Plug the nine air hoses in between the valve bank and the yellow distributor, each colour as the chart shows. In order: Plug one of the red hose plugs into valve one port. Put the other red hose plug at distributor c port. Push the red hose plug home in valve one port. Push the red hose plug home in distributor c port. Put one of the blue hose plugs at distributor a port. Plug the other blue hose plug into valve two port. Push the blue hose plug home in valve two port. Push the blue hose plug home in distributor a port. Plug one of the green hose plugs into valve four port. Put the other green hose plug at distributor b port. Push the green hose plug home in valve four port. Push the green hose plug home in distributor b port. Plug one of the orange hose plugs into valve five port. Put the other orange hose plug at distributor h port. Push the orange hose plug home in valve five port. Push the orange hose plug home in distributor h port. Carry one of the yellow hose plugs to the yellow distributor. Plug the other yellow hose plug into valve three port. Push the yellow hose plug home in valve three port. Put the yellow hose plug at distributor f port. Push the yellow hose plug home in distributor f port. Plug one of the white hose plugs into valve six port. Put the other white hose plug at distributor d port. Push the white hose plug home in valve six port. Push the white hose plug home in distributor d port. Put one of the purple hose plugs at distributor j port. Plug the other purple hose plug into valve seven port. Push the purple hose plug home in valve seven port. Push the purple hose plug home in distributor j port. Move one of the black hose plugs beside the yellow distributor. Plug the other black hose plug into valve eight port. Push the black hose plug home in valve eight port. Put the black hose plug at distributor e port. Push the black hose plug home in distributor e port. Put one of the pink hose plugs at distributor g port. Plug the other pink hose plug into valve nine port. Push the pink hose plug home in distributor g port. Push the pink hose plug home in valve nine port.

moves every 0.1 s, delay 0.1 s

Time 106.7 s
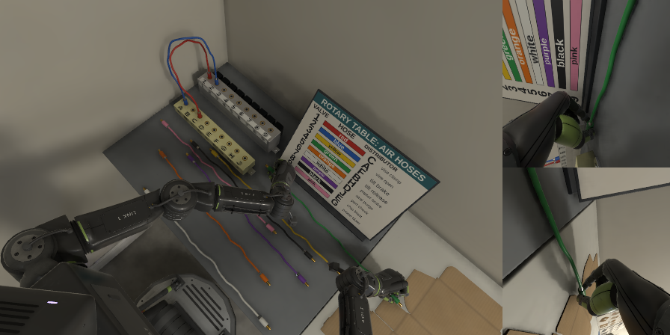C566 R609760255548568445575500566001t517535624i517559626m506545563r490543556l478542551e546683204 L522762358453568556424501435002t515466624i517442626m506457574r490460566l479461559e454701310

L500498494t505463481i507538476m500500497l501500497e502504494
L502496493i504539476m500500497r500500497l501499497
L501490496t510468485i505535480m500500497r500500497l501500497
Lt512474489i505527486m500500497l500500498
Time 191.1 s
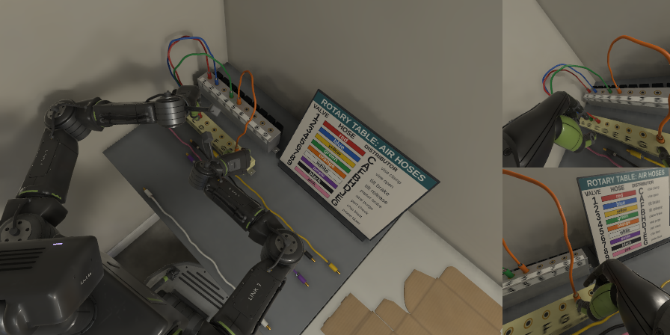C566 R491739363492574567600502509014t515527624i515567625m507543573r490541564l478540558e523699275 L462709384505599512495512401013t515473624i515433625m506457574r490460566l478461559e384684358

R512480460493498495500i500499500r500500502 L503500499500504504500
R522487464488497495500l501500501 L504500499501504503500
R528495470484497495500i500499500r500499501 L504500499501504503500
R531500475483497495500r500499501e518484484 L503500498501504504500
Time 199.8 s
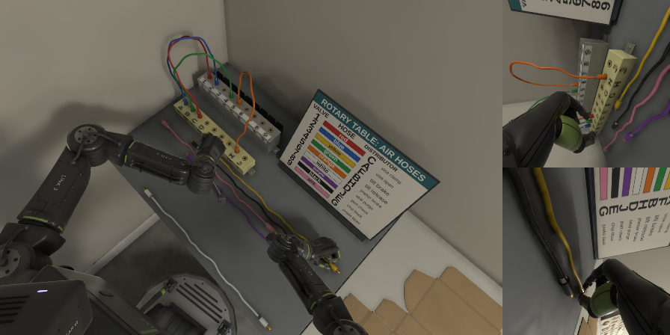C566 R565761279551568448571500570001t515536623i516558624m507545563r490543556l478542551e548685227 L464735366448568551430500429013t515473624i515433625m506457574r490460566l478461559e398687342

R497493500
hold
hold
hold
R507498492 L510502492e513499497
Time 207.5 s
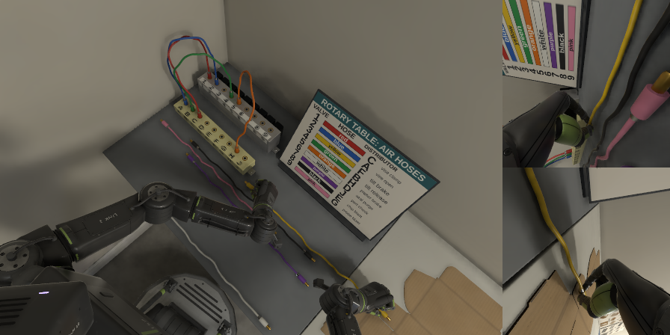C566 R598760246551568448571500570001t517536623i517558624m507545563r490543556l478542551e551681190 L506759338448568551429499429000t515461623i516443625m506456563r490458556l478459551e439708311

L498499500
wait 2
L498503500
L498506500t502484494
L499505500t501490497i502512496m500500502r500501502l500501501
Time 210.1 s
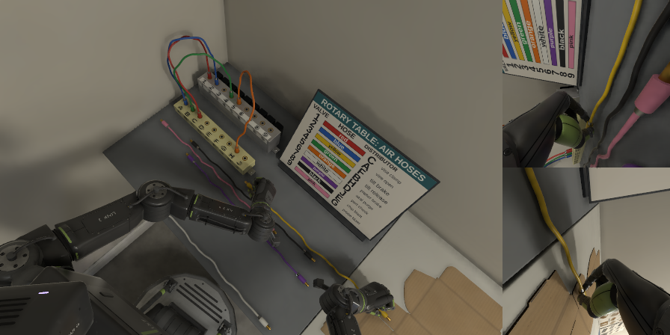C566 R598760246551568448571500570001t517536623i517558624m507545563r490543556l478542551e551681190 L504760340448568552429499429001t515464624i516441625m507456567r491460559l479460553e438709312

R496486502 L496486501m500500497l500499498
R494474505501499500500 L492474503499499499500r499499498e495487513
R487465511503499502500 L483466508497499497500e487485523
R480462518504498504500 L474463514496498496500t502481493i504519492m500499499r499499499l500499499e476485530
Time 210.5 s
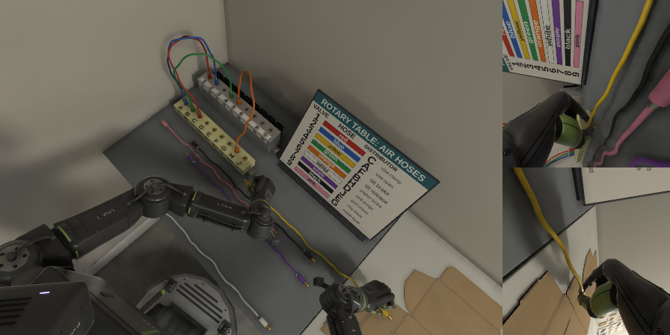C566 R596753248551569449571500571001t517536623i517558624m507545563r490543556l478542551e551678188 L502752341449569551429500429001t515464624i516441625m507456564r490459557l478459551e433704319

R475465524506497506500 L467466518493497494500t502478491i504523490r500498499
R473470526509498508500 L465472519490497492500t503474489i504526488
R475476524511498510500t504531484i506469482 L467477518489498490500t504471486i503529485
R479481520512498511500 L471481516488498489500t507468484i503532482
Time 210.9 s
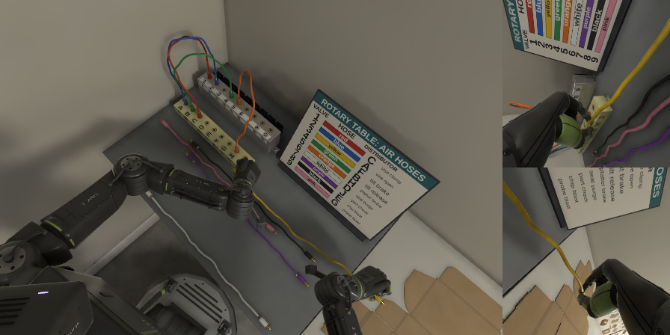C566 R585739259545580460568499573001t517536623i517558624m507545563r490543556l478542551e550675187 L489739348456580541432499427000t513463624i518441625m507455563r490457556l478458551e416701332

R484486515512498512500 L477486512487498488500t508465481i506535480
R487489512512499512500 L482490509488499488500
R490492509512500513500 L486493507488499488500t508467484i507532483
R491493508512499513500 L489493506488499488500t507475489i505525488m500499499e474502506
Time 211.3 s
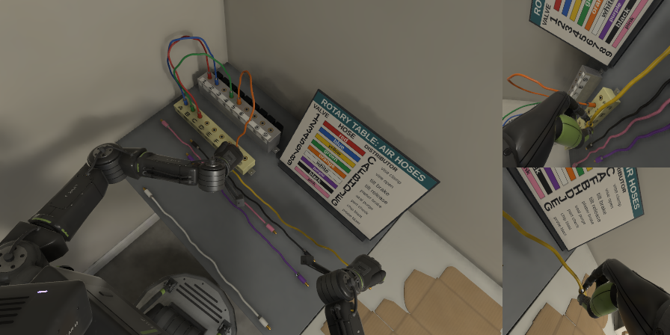C566 R578734266529593476567498574001t517536623i516558624m507545563r490543556l478542551e549674183 L480734353471593524433498426000t513463623i516441625m507455563r490457555l478458551e401703337

R492494507512499512500 L490495505488500488500t506483494i503518493r499499499l500500499
R492495507512500512500 L490496505488500488500t504484494i503516494
R491497507512500512500 L491497504487500488500l501500500
R490497508512500512500 L492497503488500487500t501483494m500501500r500500501l500500501
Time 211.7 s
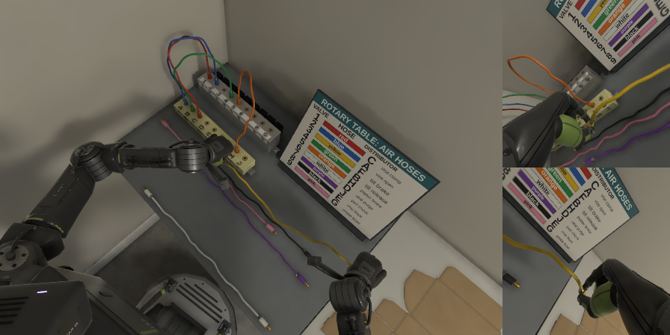C566 R574733270511599494567498574001t517536623i516558624m507545563r490543556l478542551e548675178 L477733354489599506432497426002t517464624i516441625m507454562r489456555l478458550e390705339

R490498508512500513500 L493498502488500487500
R490498508512500513500 L494498501488500487500
R489499509512500513500 L495499501488500488500
R488499510512500513500 L496500500488500488500
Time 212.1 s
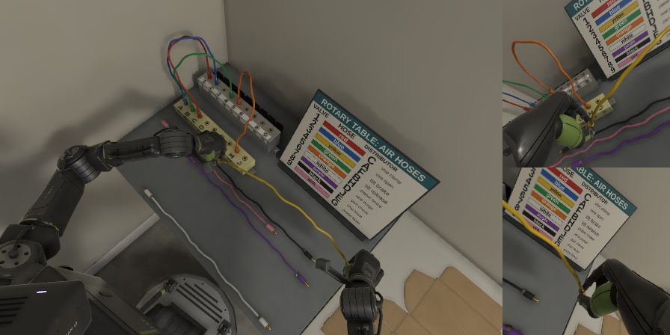C566 R569732275491599512568498574001t517536623i516558624m507545563r490543556l478542551e547676174 L476732355509599488432497427001t516464624i516441625m507455562r490456556l477458551e380709337

R487499511512500512500 L498500499488500487500
R484499512511501512500 L500499497490499487500
R479499515509506509500 L503497497494493490500
R475499517506511505500e504498509 L506495497498486493500
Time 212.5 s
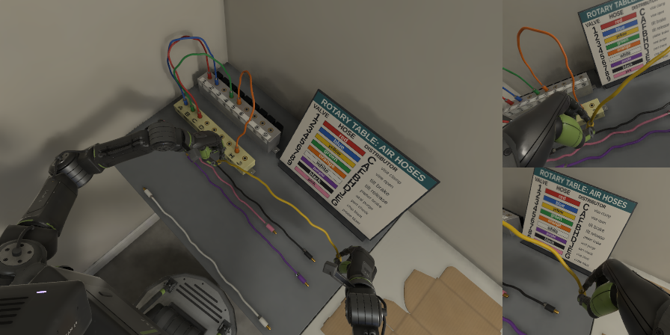C566 R563732281473592528570498572001t517536623i516558624m507545563r490543556l478542551e547677174 L476732353527592473433498426001t516464624i516441625m507455562r490456556l477458551e375714335

R473498518505513503500e505498514 L508494496499483494500
R473498519505513502500e506500517 L509494496500483494500
R473499518505514503500 L508496496500483494500
R473497518505514503500 L508494496500484494500
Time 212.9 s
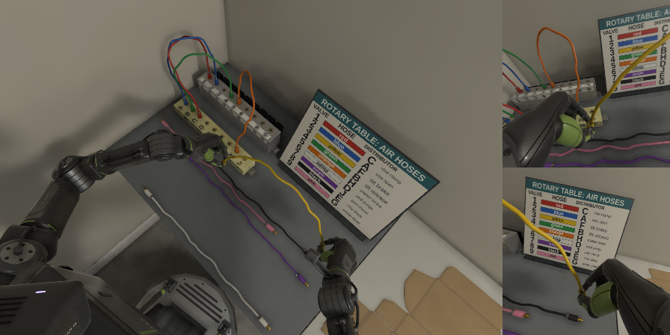C566 R551732289476588540582497557001t517536623i516558624m507545563r490543556l478542551e549677181 L481730353542589481454503411001t516464624i516441625m507455562r490456556l477458551e378718333

R473498519505514503500 L508493496500483494500e515507496
R473498519505514503500 L509494496500483495500e517507496
R472498518505514503500 L509495496500483495500e520508494
R473498518505513503500t503531485 L509495496500484495500
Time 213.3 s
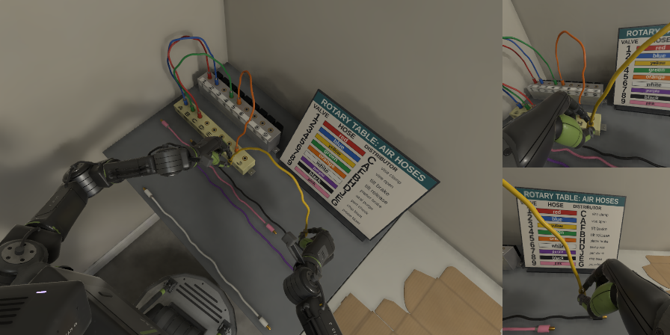C566 R541732297481584550591497540001t517536623i516558624m507545563r490543556l478542551e551679191 L485728352552585492476506403001t516464624i516441625m507455562r490456556l477458551e383720331

R478499515504511503500 L507495497500487495500
R484499510503508502500 L504496498501490497500
R491499505 L501498498501495498500
L500498498500499499500
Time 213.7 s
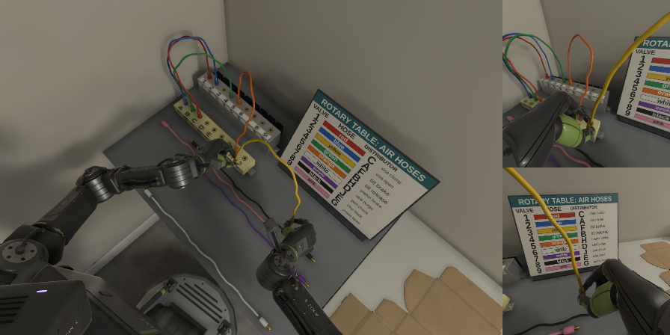C566 R531731304487580558597499524001t516536623i516558624m507545563r490543556l478542551e552682205 L489726351558581504498507400001t516464624i516441625m507455562r490456556l477458551e391724328

hold
hold
hold
B501502500
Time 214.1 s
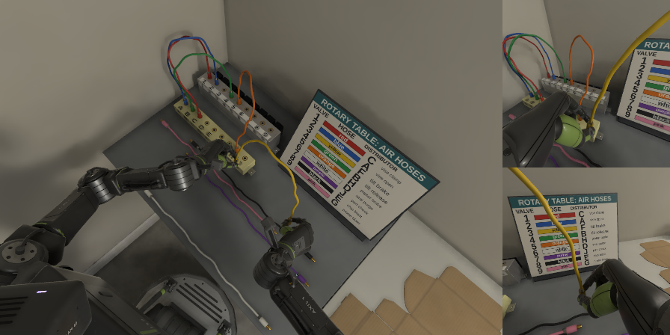C566 R531731304487580558597499524001t516536623i516558624m507545563r490543556l478542551e552682205 L489726351558581504498507400001t516464624i516441625m507455562r490456556l477458551e391724328

B506510500
B515522499
B523534499
R496499506499500500500 B527541500
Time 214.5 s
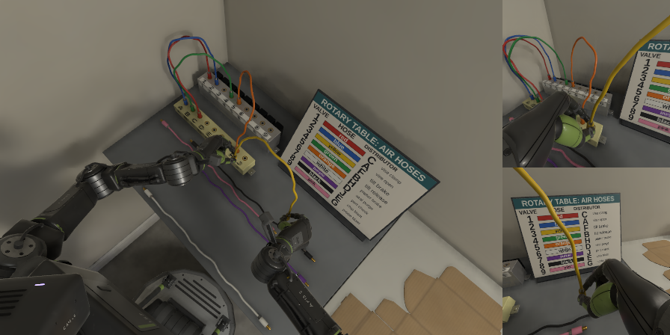C566 R528731312487580559597499524001t516536623i516558624m507545563r490543556l478542551e548682216 L486725359558581505498507400001t516464624i516441625m507455562r490456556l477458551e387724338

B527541500
R499499499 B523535499
B515523499
B506509499
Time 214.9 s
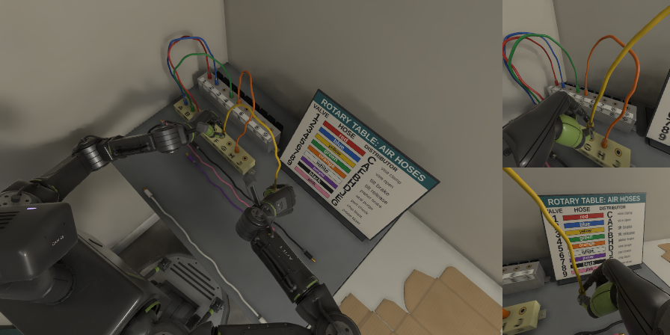C566 R520731332487581557597499524001t516536623i516558624m507545563r490543556l478542551e541682231 L478727380559581503497506400001t516464624i516441625m507455562r490456556l477458551e381724355

hold
hold
hold
L497502506
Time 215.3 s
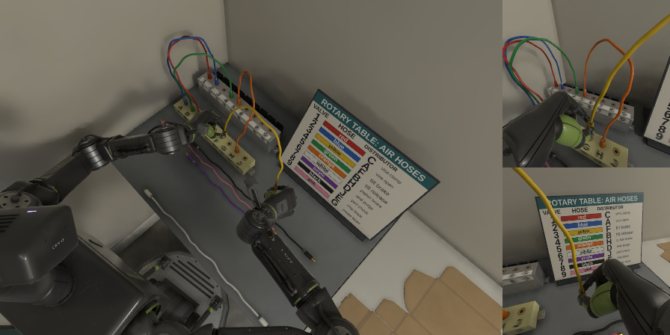C566 R521731329486580558597499523001t516536623i516558624m507545563r490543556l478542551e541682231 L479725376558581504497507400001t516464624i516441625m507455562r490456556l477458551e381724355

hold
hold
hold
hold
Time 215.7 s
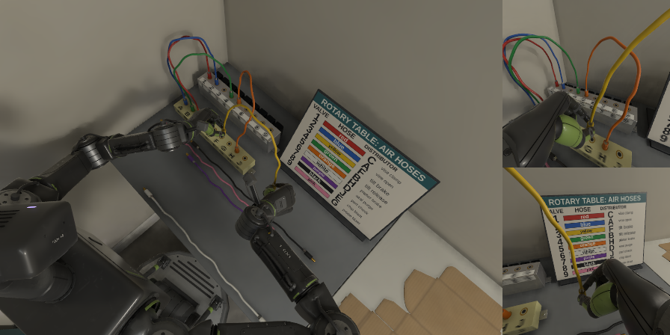C566 R521731331487580558597499524001t516536623i516558624m507545563r490543556l478542551e541682231 L479726378558581504497507400001t516464624i516441625m507455562r490456556l477458551e381724355

hold
hold
hold
Lt500482494m500500501
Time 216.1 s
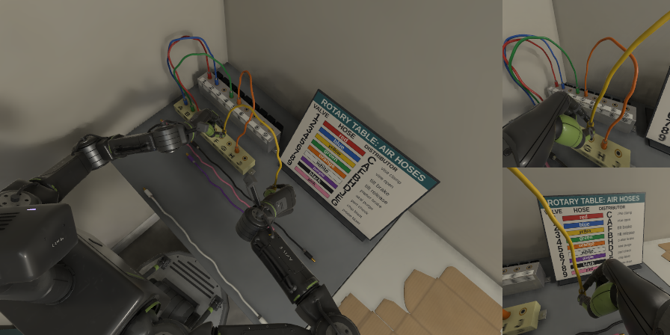C566 R521731330487580558597499523001t516536623i516558624m507545563r490543556l478542551e541682231 L479726378558581504497507400001t516464624i516441625m507455562r490456556l477458551e381724355

hold
hold
hold
hold
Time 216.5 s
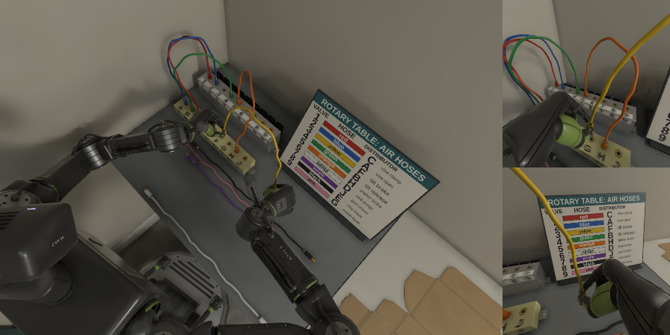C566 R521731330487580558597499524001t516536623i516558624m507545563r490543556l478542551e541682231 L479726378558581504497507400001t515464624i516441625m507455563r490456556l477458551e381724355

hold
hold
hold
R495500505501500500500 L493499501499496499500
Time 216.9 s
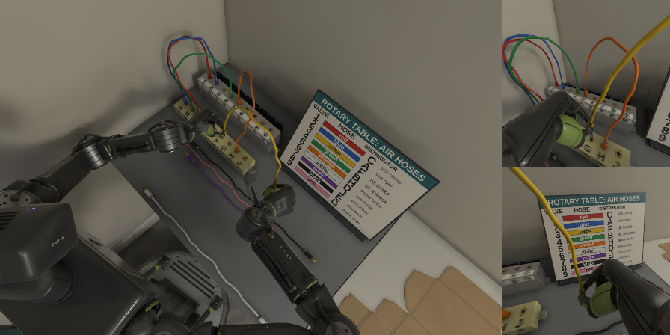C566 R521731330487580558597499524001t516536623i516558624m507545563r490543556l478542551e541682231 L479726378558581504497507400001t515464624i516441625m507455563r490456556l477458551e381724355

R490502512503499500500 L487499504499492497500
R486503518504499500500 L483499506498489496500
R483503521505499500500 L480499507498486495500t503483494
R483503523505499500500 L479499507498485495500
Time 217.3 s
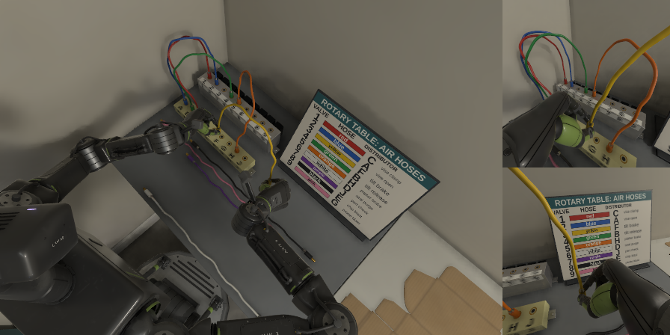C566 R517733336486578561597499525001t516536623i516558624m507545563r490543556l478542551e540684236 L473726380561578510511504401001t515464624i516441625m507455563r490456556l477458551e379725354

R483504523506498500500e495509524 L479498508498485496500t503481493i503518493
R483504522506498500500e494507524 L481494515498484496500t502482493i502517494
R483504522505499500500 L484491523499485497500
R484503522505499500500 L488486532500486498500
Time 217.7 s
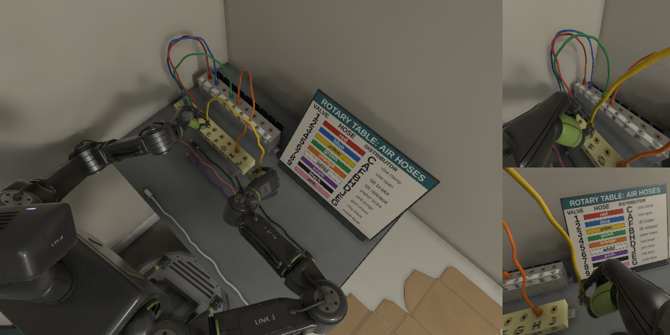C566 R508735348484572568596496527001t516536623i516558624m507545563r490543556l478542551e537689250 L464724388562575525537500407001t515464624i516440626m507455563r490456556l477458551e377727353

R484504522505499500500 L492483539500487500500t503483494e510485511
R484504523 L494482541500488500500e511481513
R484503523501500501500 L496485541501489500500
R485502524498501501500e487501529 L503497540501492500500t503482493i504520492
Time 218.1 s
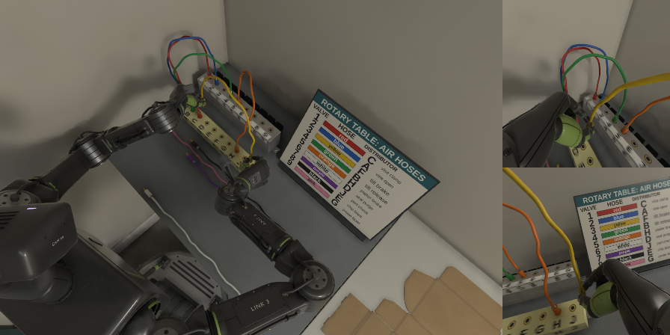C566 R501737359482569571596496528001t516536623i516558624m507545563r490543556l478542551e533694260 L461718406557574535554500416001t515464624i516440626m507455563r490456556l477458551e382721357

R486503524496501501500e486500529 L510511537501495500500t503478491i504523490
R486502524496501501500e484499529 L515521533t503474488i505527487
R487502523496501501500 L517526529t504471486i503530485
R489501519496501500500 L515522522t507468484i501533482
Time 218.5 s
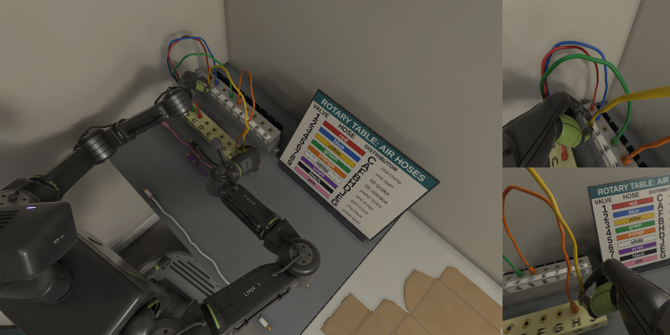C566 R495739370483573567597499526001t516536623i516558624m507545563r490543556l478542551e526693273 L467726422555575538557500418000t512463623i517441625m507455563r490456556l477458551e388718357

R492501513497501500500 L510516514t508465481i506537479
R496499506t504534483i507468483 L505507506
R498499500 Lt507467483i507534481
Lt507470486i506532484m500500499
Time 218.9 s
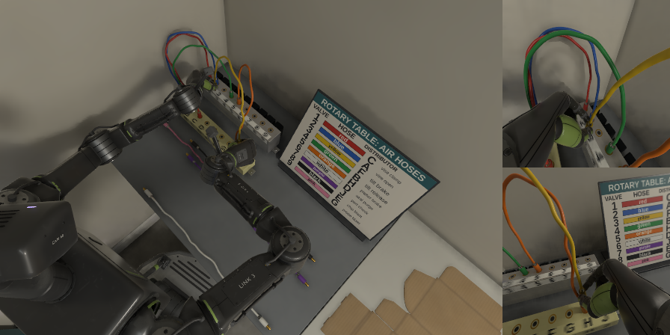C566 R493739374483574565597500525000t516536623i516558624m507545563r490543556l478542551e523693277 L470730427555574538557500418000t512462623i516441625m507455563r490456556l477458551e390718357

Rt504534483i507466481 Lt505478491i504524489r500500499l501500499
L500500499t505483494i503519493
Ll501500500
hold
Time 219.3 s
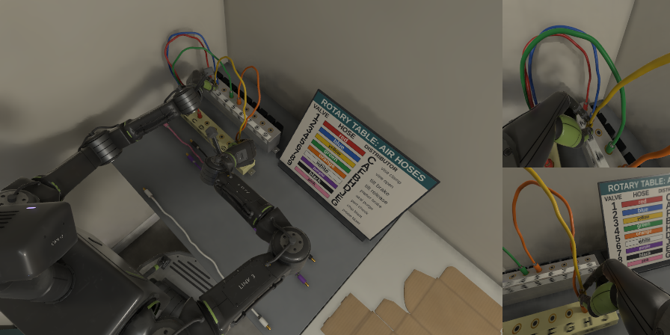C566 R493739374483574565597500525000t515537623i516559625m507545563r490543556l478542551e523694277 L470731426555574538557500418001t512463624i516441626m507455562r490457555l478458550e391718357

hold
hold
hold
hold
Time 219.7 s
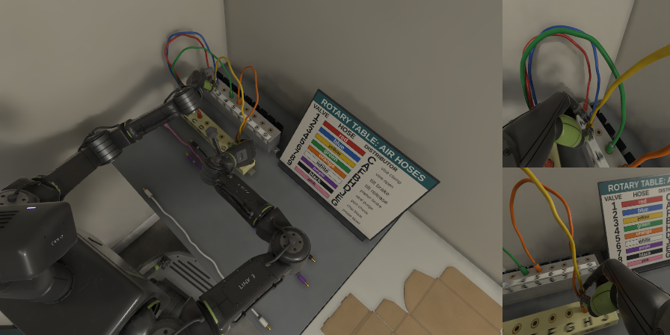C566 R493739374483574565597500525000t515537623i516559625m507545563r490543556l478542551e523694276 L470731426555574538557500418001t513464624i516441626m507455562r490456555l478458550e391718357

hold
hold
L505500502499499499500
L511502505497499497500
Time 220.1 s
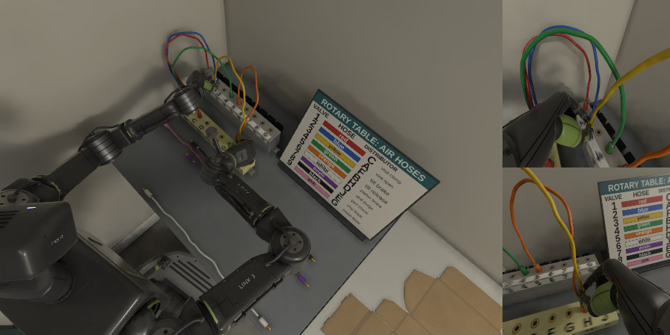C566 R493739374483574565597500525000t515537623i516559625m507545563r490543556l478542551e523694276 L471731427555574538558499418001t513464624i516441626m507455562r490456555l478458550e392718357

L513503506497500497500
L511502505497500498500
L508501503498500498500
L504500501
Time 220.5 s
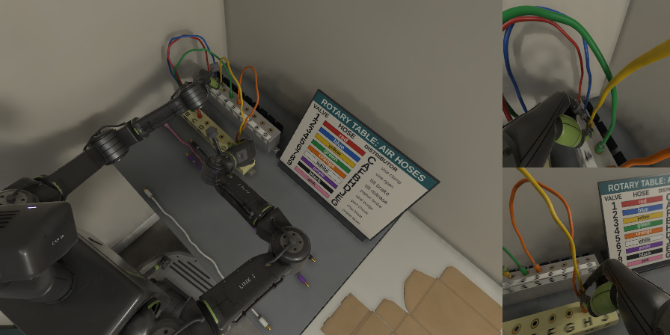C566 R493739374483574565597500525000t515537623i516559625m507545563r490543556l478542551e523694277 L476733429558574535557494418001t513464624i516441626m507455562r490456555l478458550e397716356

L501499500
hold
hold
hold
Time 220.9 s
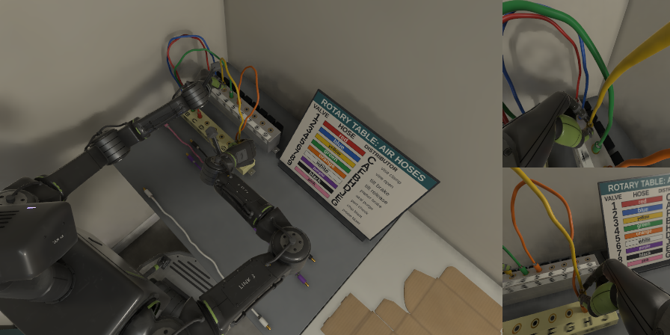C566 R493739374483574565597500525000t515537623i516559625m507545563r490543556l478542551e523694276 L477733429558574535557493418001t513464624i516441626m507455562r490456555l478458550e398716356

hold
hold
L498501500499500499500
L498503502499500498500
L498503503499500498500
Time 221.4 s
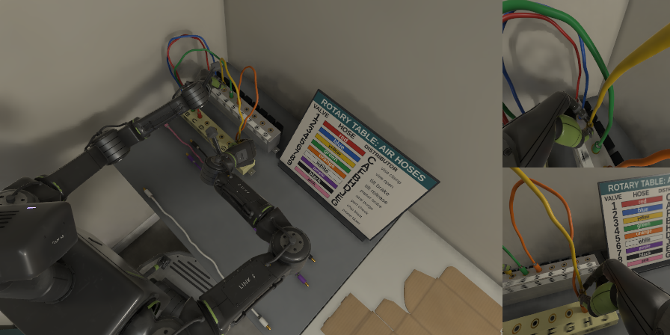C566 R493739374483574565597500525000t515537623i516559625m507545563r490543556l478542551e523694276 L476733430558573534557493418001t513464624i516441626m507455562r490456555l478458550e397716356

L499502502
L499502501
L500502500
hold
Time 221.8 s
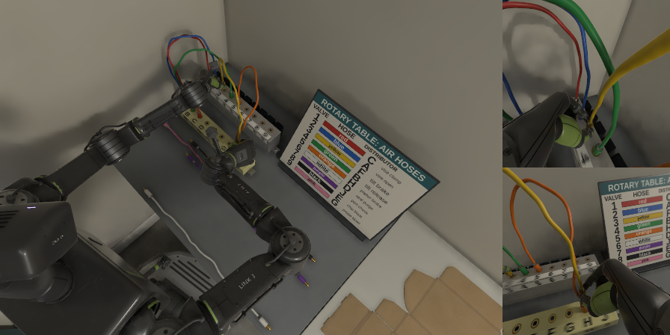C566 R493739374483574565597500525000t515537623i516559625m507545563r490543556l478542551e523694276 L476735431560573534557491418001t513464624i516441626m507455562r490456555l478458550e397716356

L499500499
hold
hold
hold
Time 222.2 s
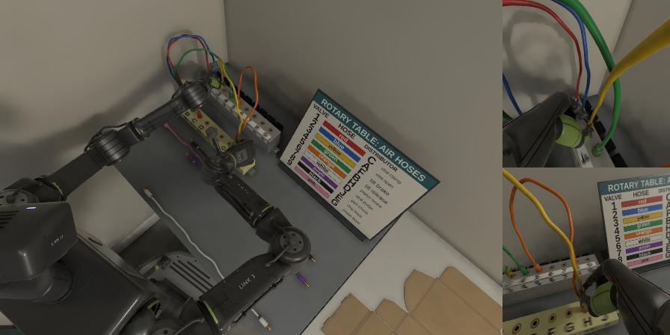C566 R493739374483574565597500525000t515537623i516559625m507545563r490543556l478542551e523694276 L476735431560573534557491418001t513464624i516441626m507455562r490456555l478458550e397716356

L499502499
L499505498
L499507498t503480493i504521492m500500501
L500508498t503476490i505525489
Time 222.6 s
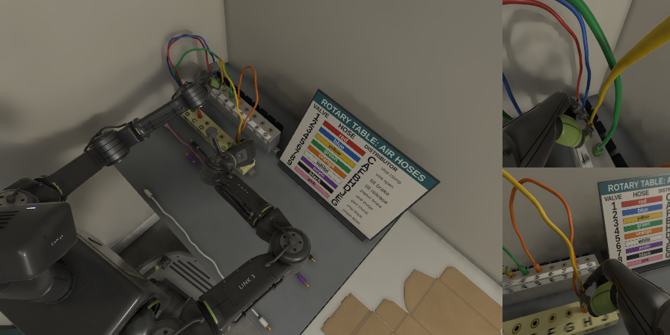C566 R493739373483574565597500525000t515537623i516559625m507545563r490543556l478542551e523694277 L476736431560572534557491418001t514464624i516441626m507455562r490456555l478458550e397717355

L500508498t503472488i504528487
Lt503469486i503531484
Lt505466483i507534482
Lt506463480i508537479
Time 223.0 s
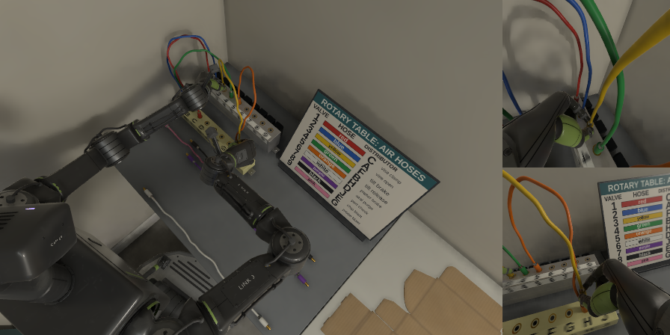C566 R493739374483574565597500525000t515537623i516559625m507545563r490543556l478542551e523694277 L476737431560572534557491418000t514464624i516442626m507455563r490456555l478458550e397717355

Lt504471487i505529486
L499503499t501490497i501510497
L499501500t500501500i499499500
L499499500t500504500i499497500
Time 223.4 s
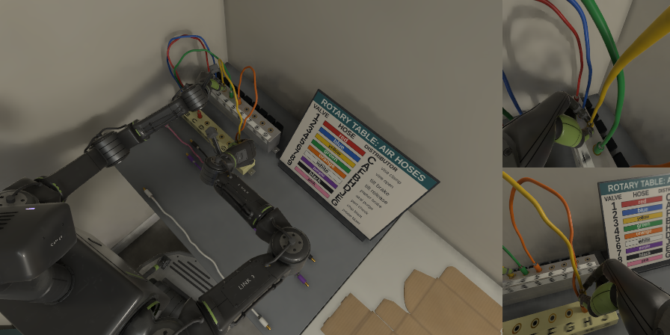C566 R493739374483574565597500525000t515537623i516559625m507545563r490543556l478542551e523694277 L476737431560572534557491418000t514464624i517441626m507455563r490456555l478458550e397717355

L499496499t500505500i499495500
L498491498t501506500i500495499m500502503r500502504l500502503
L496488498t501504500m500503505r500504505l501503504e497495505
Li500499500m499500506r500501505l500502504
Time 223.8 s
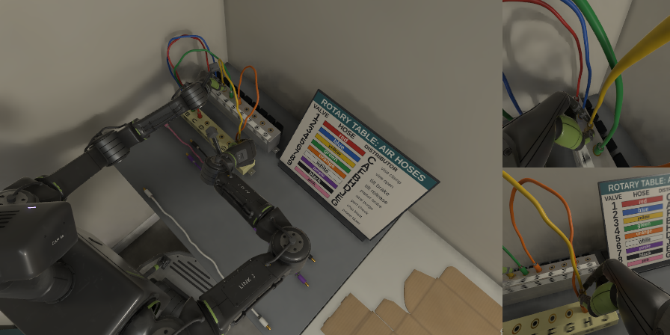C566 R493739374483574565597500525000t515537623i516559625m507545563r490543556l478542551e523694277 L476735431560573534557491419009t514470624i515436625m507456564r490458557l478459552e396716356

Lt501500500m499500504r500501503
L500498499r500500502l500499504
Lm500500502r500500502
Lm500500502r500500502
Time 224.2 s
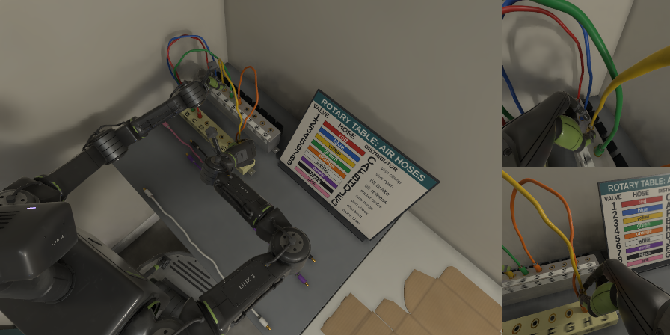C566 R493739374483574565597500525000t515537623i516559625m507545563r490543556l478542551e523694276 L475734431560573534557491418010t515471624i515435626m506457569r490460562l478460556e396716357

Lm500500502r500500502
Lt500496500i500506500m500499504r500501503l501501502
L500499499501500500500
L501499499t500496500i501506500r500500502
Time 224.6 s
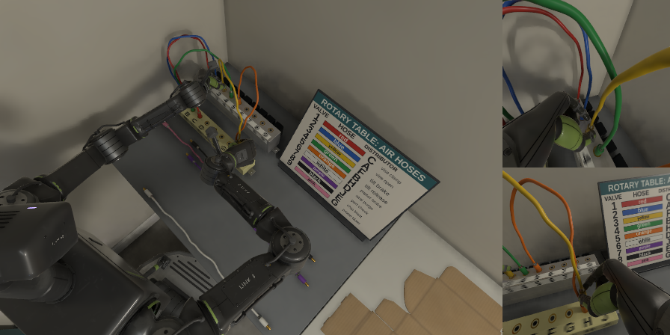C566 R493739374483574565597500525000t515537623i516559625m507545563r490543556l478542551e523694276 L475734431560573534557491418007t515469624i515438626m506457573r490460565l478460559e396716357

L500498499t500496500i501506500m500500501
Lt500496500i501506500
Lt500496500i501506499
L500499499t500496500i500505499
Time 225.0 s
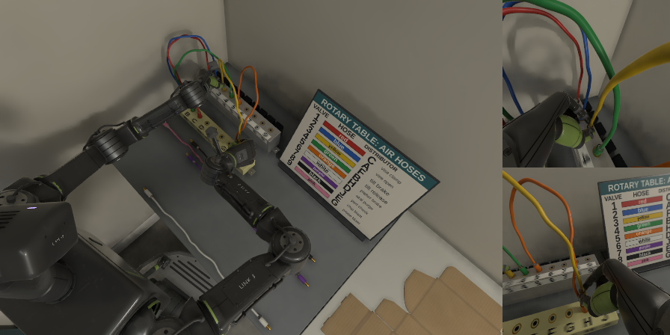C566 R493739374483574565597500525000t515537623i516559625m507545563r490543556l478542551e523694276 L475734431560573534557491418000t515465624i516444626m506456574r490460566l479461560e396716357

L500500499t500495499i501508498
L500502499t501484494i503519493m500500497r500500498l500500498
L499506500t503473488i506529486r500500497
L499509500t503469486i506531484m500500497l501500497
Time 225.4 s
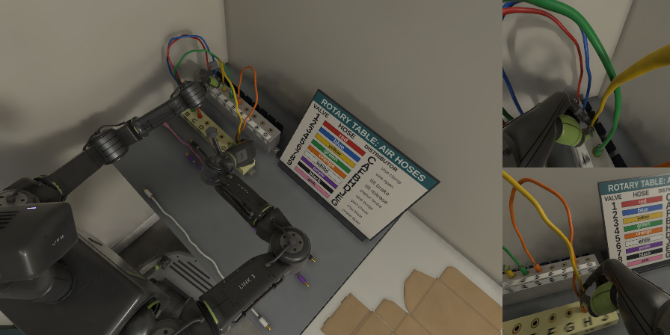C566 R493739374483574565597500525000t515537623i516559625m507545563r490543556l478542551e523694277 L476734431560572535557492418000t515464625i517447626m506456573r490460565l479460559e396716356

L499512500t503469486m500500497r500500497
L499515500t502474489i505525488m500500497r500500497l501499498
L498519500t502479492i504520491m500500497l500500498
L498522499t500485495i502514494m500500497r500499497l500500498
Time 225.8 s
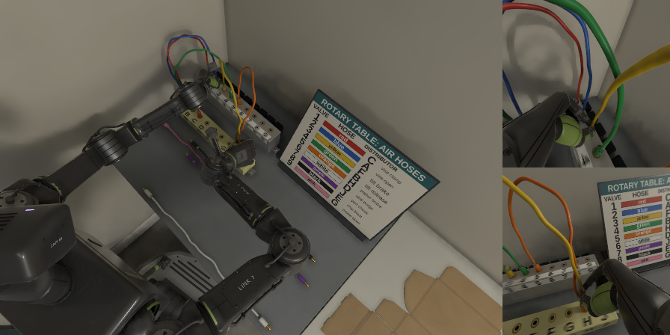C566 R493739373483574565597500525000t515537623i516559625m507545563r490543556l478542551e523694277 L475735431561571535557492418000t516464625i517448626m506456569r490460561l479460556e396717356

L497525499t500491497i501508497r500499498l500500498
L497526500m500500501r500499500l500499500
hold
Lm500500502r500500502l500500502
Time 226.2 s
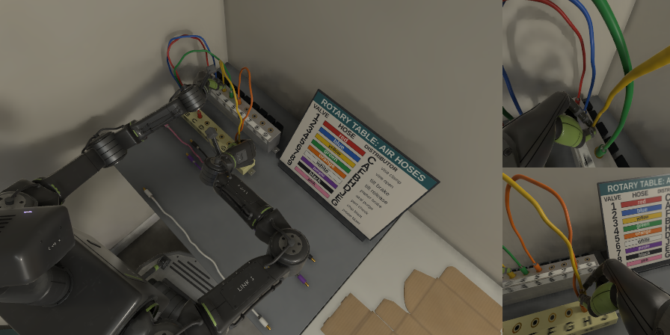C566 R493739373483574565597500525000t515537623i516559625m507545563r490543556l478542551e523694277 L475737431561570536557492418000t518466625i517450625m506456568r490459560l479460554e395718356

hold
hold
hold
L500511499t498490498i501504499m500500501r500500501
L499503500t497497499i499496501m500500503r500500502l500500501
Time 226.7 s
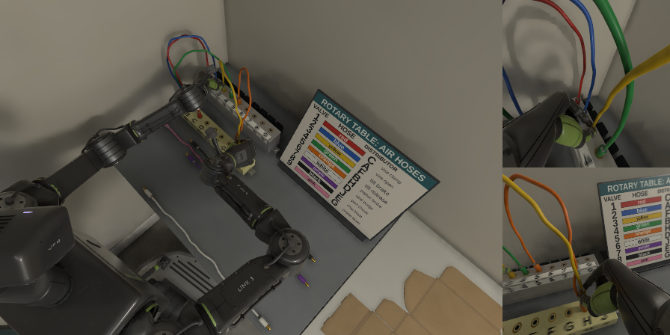C566 R493739373483574565597500525000t515537623i516559625m507545563r490543556l478542551e523694277 L475737431561570536557492418000t518466625i517450625m506456569r490459561l478460556e395718356

L499499500t497504500i498487501m500500505l500500502
L498495498t498506499i498481501r500500502
L492488491501500502500t498507499i498484499r500500502
L485479483502500503500i499493499r500500502l500500501
